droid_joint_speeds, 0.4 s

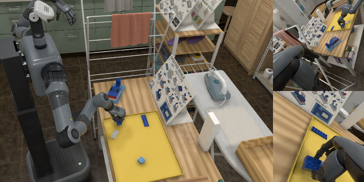R joints -14 66 -36 136 0 -74 88, 396 -280 846, 0 0 -100, 90 -43 0, 14, tips 15 24 123, 25 65 125, 6 44 70, -13 41 61. L joints -28 63 78 131 125 -106 -20, 279 410 1204, 0 0 -100, -66 75 0, 96, tips 17 13 122, 29 -106 123, 6 -107 125, -18 -107 121. Torso joints 686. Base. Camera -72 -1281 2129, 37 63 -68, 89 -44 7

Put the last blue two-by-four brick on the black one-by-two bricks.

[0.63, -0.06, -0.13, 0.10, 0.46, -0.03, -0.64, 1.00, 0.000, 0.000, 0.000, 0.000, 0.000, 0.000, 0.000, 0.000, -0.009, 0.000, 0.003, -0.009, 0.00, 0.00, 0.00, 0.00, 0.00, 0.00, 0.00, 0.00, 0.000, 0.000, 0.000, 0.000, 0.000, 0.000, 0.000, 0.000, 0.000, 0.000, 0.000, 0.000, 0.000, 0.000, 0.000, 0.000]
